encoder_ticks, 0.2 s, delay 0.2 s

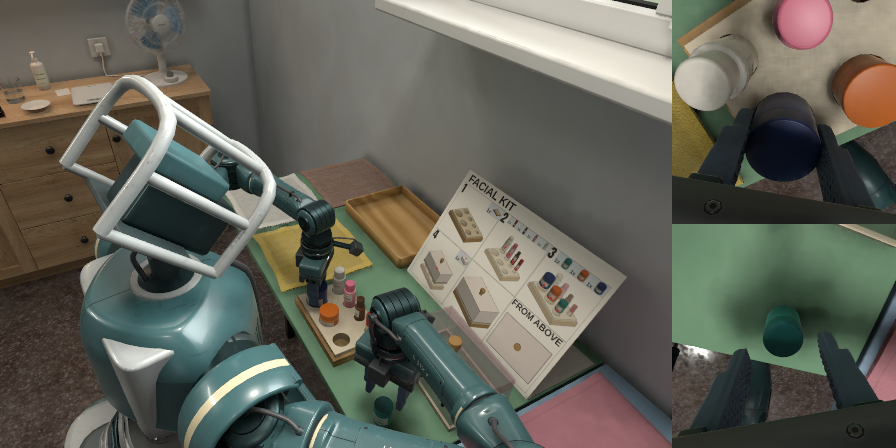R joints 109 58 -104 138 -82 84 -121, 301 -194 81, 0 0 -100, 34 -94 0, 51. L joints 88 39 -88 122 89 -92 33, 357 112 56, 0 1 -100, -77 -63 0, 47. Torso joints 249. Base. Camera -69 -556 823, 47 66 -59, 82 -58 1
3283,2710,868,3619,1118,3008,668,51,3049,2487,1049,3438,3066,1001,2423,47,249,0,0,2048

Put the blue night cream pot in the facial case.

3283,2710,868,3619,1118,3008,668,51,3040,2488,1043,3439,3053,1008,2422,41,249,0,0,2048
